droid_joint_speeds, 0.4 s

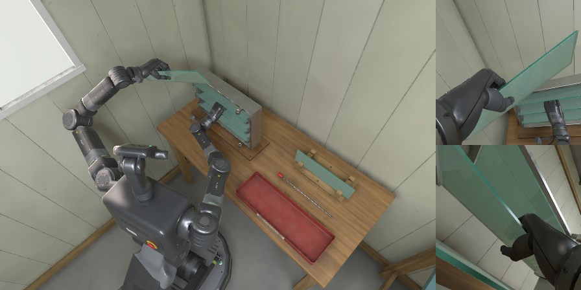R joints 75 -16 -81 40 -43 -83 91, 726 45 161, 80 -47 -37, 41 -3 91, 23, tips 15 28 124, 21 66 126, 4 66 125, -12 66 121, -28 68 110. L joints 128 64 -80 105 82 -58 50, 557 240 454, 44 -39 -81, -88 1 -48, 0, tips 14 -38 124, 19 -53 125, 4 -51 126, -13 -49 120, -27 -48 109. Torso joints 187. Base. Camera -104 -483 1260, 44 35 -83, 49 -87 -10

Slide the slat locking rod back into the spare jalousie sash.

[-0.06, 0.18, -0.11, 0.87, 0.02, -0.56, -0.38, 0.72, 0.000, 0.000, 0.000, 0.000, 0.000, 0.000, 0.000, 0.000, 0.000, 0.000, 0.000, 0.000, 0.000, 0.000, 0.000, 0.00, 0.00, 0.00, 0.00, 0.00, 0.00, 0.00, 1.00, 0.000, 0.000, 0.000, 0.000, 0.000, 0.000, 0.000, 0.000, 0.000, 0.000, 0.000, 0.000, 0.000, 0.000, 0.000, 0.001, 0.000, 0.000, 0.000]
